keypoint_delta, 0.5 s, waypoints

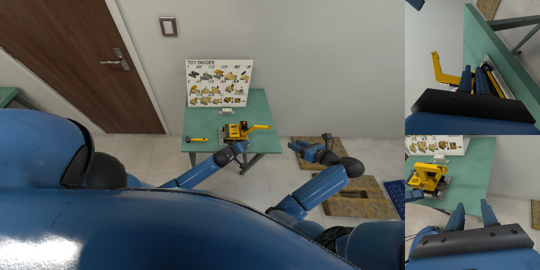R 470 623 301, -25 64 72, 94 0 33, 38. L 242 686 337, 72 41 57, -51 86 2, 11. Base. Camera 761, 0 87 49, 100 0 0

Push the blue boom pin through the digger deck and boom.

L500500505507490501495509501 B500500500
